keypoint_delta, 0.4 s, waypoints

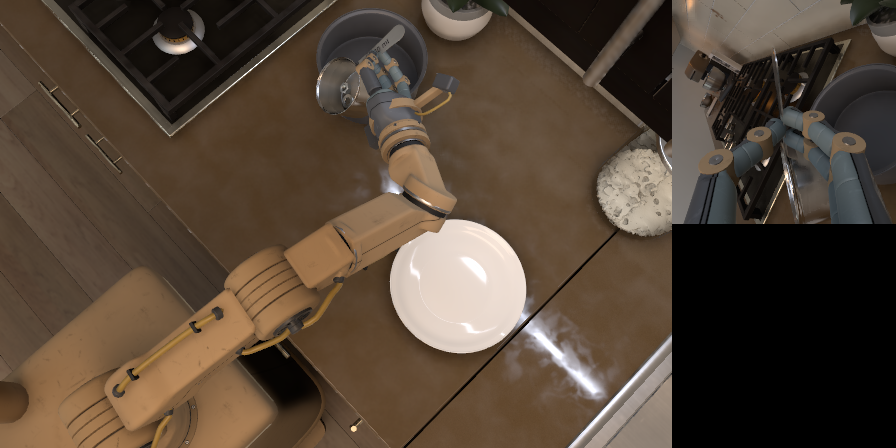R 54 784 443, -21 25 94, 68 73 -4, 0, tips 0 -6 121, 10 5 123, -10 6 123. Camera 985, 0 96 27, 100 0 0

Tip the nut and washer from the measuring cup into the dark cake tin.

R500502552605479509604478499t500519489i500484491m500482490
